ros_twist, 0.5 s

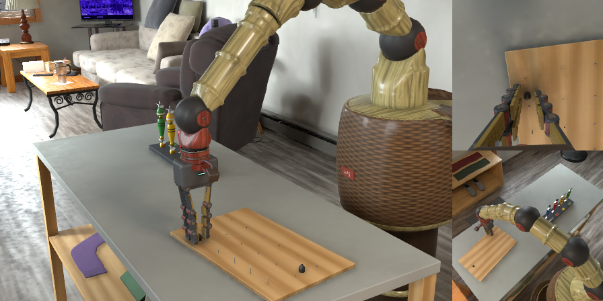R 741 189 33, 0 0 -100, -99 -14 0, 23. Base. Camera 1149 1339 628, -37 -88 -31, -92 39 -3

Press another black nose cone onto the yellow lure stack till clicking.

twist: {linear: {x: -0.001, y: 0.000, z: 0.000}, angular: {x: 0.00, y: 0.00, z: 0.00}}
gripper: {position: 0.000}
cmd_vel: {linear: {x: 0.000, y: 0.000}, angular: {z: 0.000}}
